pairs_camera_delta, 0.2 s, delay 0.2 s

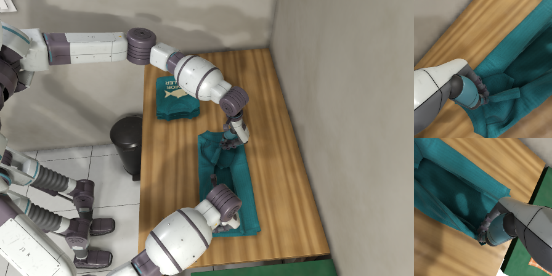R 16 318 1173, -57 51 64, 82 28 50, 0, tips 22 49 154, 30 65 156, 9 62 155. L 76 26 1369, -53 43 73, -84 -39 -37, 0, tips 21 -49 154, 31 -63 155, 6 -62 154. Base. Camera 1181, -3 -58 -81

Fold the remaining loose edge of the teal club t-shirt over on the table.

R: position x=+15 y=+0 z=+0 thumb thumb_x=+5 thumb_y=+42 thumb_z=-21 index index_x=-2 index_y=-27 index_z=-13 middle middle_x=-2 middle_y=-14 middle_z=-8 | L: position x=+8 y=+0 z=+1 thumb thumb_x=+5 thumb_y=-39 thumb_z=-19 index index_x=-3 index_y=+26 index_z=-13 middle middle_x=+1 middle_y=+11 middle_z=-7 | base forward=+0 left=+0 turn_left=+0.0
